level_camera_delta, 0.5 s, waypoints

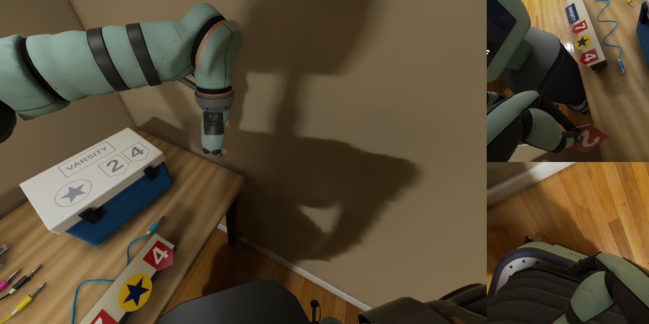R 204 945 -41, -88 45 14, 43 89 -18, 81, tips 13 -10 103, 18 89 104, 3 90 105. L -55 289 284, -2 89 46, -5 -46 88, 0, tips 13 -34 104, 14 -42 105, 6 -38 53. Base. Head -15 42. Camera 1348, 3 77 64, 100 -3 0

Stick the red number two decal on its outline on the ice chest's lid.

R500500500500500500500t500500500i500500500m500500500 L500500500500500500500t501492498i501508497m500500501 B500500501 E543502
